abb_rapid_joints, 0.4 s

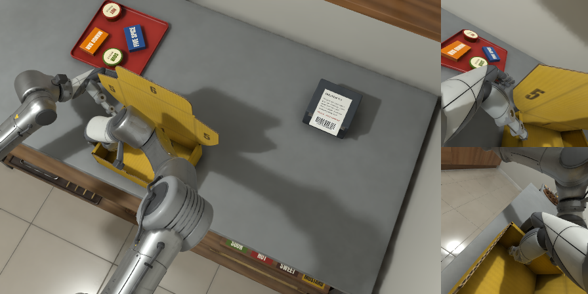R joints 92 27 -125 73 -2 26 83, 640 53 25, 5 0 -100, -7 100 0, 3, tips 17 42 132, 22 62 135, 5 61 134, -11 59 130. L joints 36 18 -21 85 45 -54 70, 771 61 73, 5 -88 -48, -94 -20 28, 104, tips 8 13 132, 24 -113 135, 6 -113 136, -11 -113 132. Torso joints 749. Base. Camera 326 -431 1253, 33 16 -93, 42 -91 -1
T_ROB_R: MoveAbsJ [91.7,26.7,-125.4,72.6,-2.0,25.8,82.8], vmax, fine, tool0;
T_ROB_R: g_MoveTo 3.0;
T_ROB_R: Set_thumb [17.4,42.5,132.4];
T_ROB_R: Set_index [22.4,62.4,134.6];
T_ROB_R: Set_middle [5.3,60.9,133.9];
T_ROB_R: Set_ring [-10.9,59.2,130.1];
T_ROB_L: MoveAbsJ [35.6,18.4,-21.2,84.7,45.4,-54.0,69.6], vmax, fine, tool0;
T_ROB_L: g_MoveTo 103.7;
T_ROB_L: Set_thumb [8.4,12.6,132.1];
T_ROB_L: Set_index [24.3,-112.9,134.5];
T_ROB_L: Set_middle [6.3,-112.7,135.5];
T_ROB_L: Set_ring [-11.3,-112.8,131.5];
Set_torso [749.0];
Set_base [0.0,0.0,0.0];

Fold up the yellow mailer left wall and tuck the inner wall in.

T_ROB_R: MoveAbsJ [91.9,26.6,-125.5,72.6,-1.9,26.0,83.0], vmax, fine, tool0;
T_ROB_R: g_MoveTo 4.6;
T_ROB_R: Set_thumb [17.4,41.5,132.3];
T_ROB_R: Set_index [22.6,63.5,134.6];
T_ROB_R: Set_middle [5.3,61.9,134.0];
T_ROB_R: Set_ring [-10.9,60.2,130.0];
T_ROB_L: MoveAbsJ [34.8,18.1,-21.6,84.6,44.3,-52.1,68.3], vmax, fine, tool0;
T_ROB_L: g_MoveTo 93.6;
T_ROB_L: Set_thumb [9.4,6.6,134.1];
T_ROB_L: Set_index [24.4,-113.1,134.3];
T_ROB_L: Set_middle [6.0,-113.1,134.7];
T_ROB_L: Set_ring [-11.3,-113.0,131.5];
Set_base [-0.1,0.0,0.0];
